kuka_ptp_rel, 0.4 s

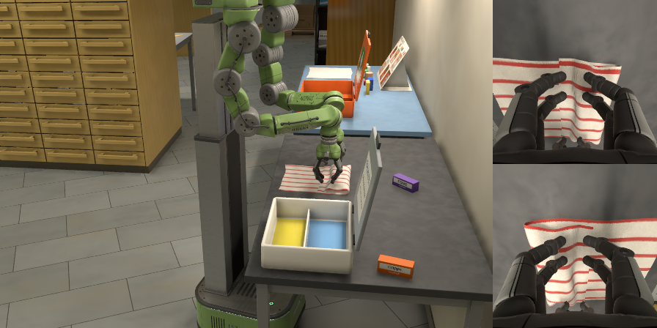R joints -25 -23 33 87 139 120 -26, 361 -68 48, 0 0 -100, -99 -17 0, 25, tips 18 -21 147, 18 20 146, -18 21 147, -18 -21 147. L joints -20 -24 23 100 138 123 -13, 335 106 49, 0 0 -100, 99 17 0, 25, tips 18 20 147, 18 -21 146, -18 -21 147, -18 21 147. Torso joints 845. Base. Camera 790 -1925 939, -35 85 -40, 93 37 -3

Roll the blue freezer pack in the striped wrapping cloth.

R: PTP_REL {A1 -1.67, A2 -9.84, A3 8.48, A4 8.94, A5 -7.65, A6 12.23, A7 -5.95}
R: GRIP(24.8)
L: PTP_REL {A1 -4.30, A2 -8.66, A3 7.38, A4 9.04, A5 -8.44, A6 12.99, A7 -4.11}
L: GRIP(25.6)
